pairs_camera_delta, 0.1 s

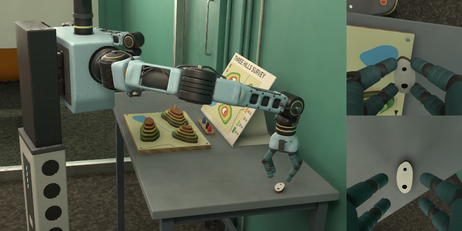R 329 176 1440, -3 94 33, 91 16 -38, 38, tips 18 -27 131, 19 27 131, -19 27 131, -19 -26 131. L -165 -96 1977, -3 94 34, -34 -33 88, 14, tips 19 15 130, 19 -15 130, -19 -15 130, -19 15 130. Base. Camera 1521, 3 -94 -34

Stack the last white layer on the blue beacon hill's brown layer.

R: position x=+0 y=+0 z=+0 thumb thumb_x=+0 thumb_y=+0 thumb_z=+0 index index_x=+0 index_y=+0 index_z=+0 middle middle_x=+0 middle_y=+0 middle_z=+1 ring ring_x=+0 ring_y=+0 ring_z=+0 | L: position x=+21 y=+20 z=-52 rotation rx=-0.8 ry=+28.2 rz=+10.2 grip=-14 thumb thumb_x=-1 thumb_y=-12 thumb_z=-5 index index_x=+0 index_y=+21 index_z=-9 middle middle_x=+0 middle_y=+19 middle_z=-9 ring ring_x=+0 ring_y=-21 ring_z=-9 | base forward=+0 left=+0 turn_left=+0.0
